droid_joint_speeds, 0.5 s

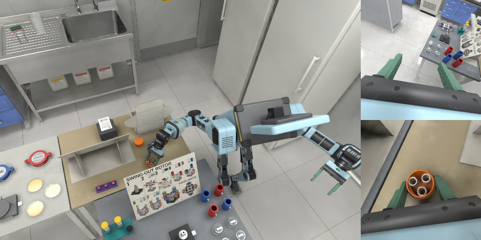R joints -30 5 86 121 -111 61 -7, 26 -684 19, 44 -52 -74, -76 -65 0, 59. L joints 111 36 -35 107 -88 78 2, 532 91 374, 37 -79 -49, -91 -42 0, 81. Torso joints 342. Base. Camera 832 -751 1483, -60 19 -78, 25 97 5

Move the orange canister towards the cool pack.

[0.00, 0.01, 0.00, 0.00, 0.00, 0.01, 0.01, 0.31, 0.00, 0.00, 0.00, 0.00, 0.00, 0.00, 0.00, 0.26, 0.000, 0.000, 0.000, 0.000]
